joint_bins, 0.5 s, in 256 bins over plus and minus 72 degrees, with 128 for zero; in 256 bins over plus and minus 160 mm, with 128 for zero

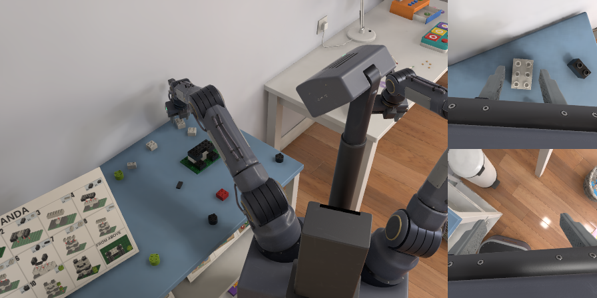R joints -11 21 16 96 -32 53 20, 509 -82 219, 37 13 -92, 33 -95 -1, 110. L joints 41 45 -5 56 -12 41 -1, 533 669 39, 32 26 -91, 63 -78 0, 50. Torso joints 412. Base. Camera -766 27 1193, 69 24 -68, 30 -95 -3

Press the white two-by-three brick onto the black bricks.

128 128 128 128 128 128 128 254 129 130 128 128 128 126 128 24 128 128 128 128
